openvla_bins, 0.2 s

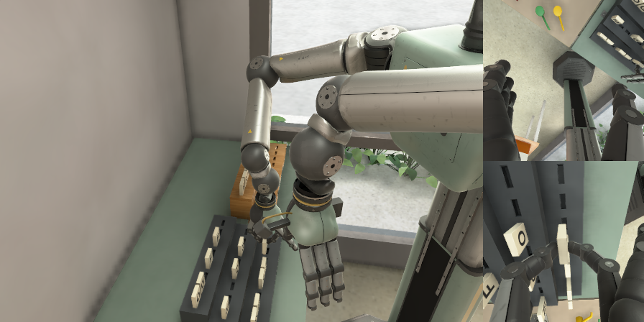R 73 242 1205, 3 81 59, 98 9 -17, 6, tips 0 -13 144, 23 94 137, 0 11 146, -23 94 136. L 112 179 686, 3 81 58, -31 -54 78, 126, tips 0 76 145, 23 -74 147, 0 -74 147, -23 -74 147. Base. Camera 1796, -2 -81 -58

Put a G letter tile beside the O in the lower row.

128 99 120 128 128 128 0 128 128 128 128 126 129 128 128 128 128 125 130 128 128 128 128 128 128 255 128 128 128 128 128 128 128 128 128 128 128 128 128 128 128
